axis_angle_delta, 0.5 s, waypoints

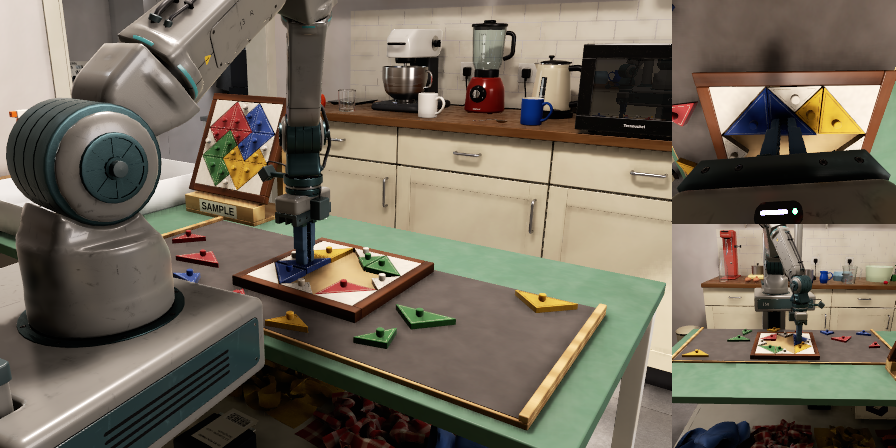R 549 55 45, 0 0 -100, 100 -5 0, 10. Base. Camera -332 -496 423, 84 46 -29, 48 -88 0

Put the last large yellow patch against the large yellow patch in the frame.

position: 0.0 0.0 0.3; rotation: 0.24 -0.49 -0.84 0.2; gripper: 2.4
base: 0.0 0.0 0.0
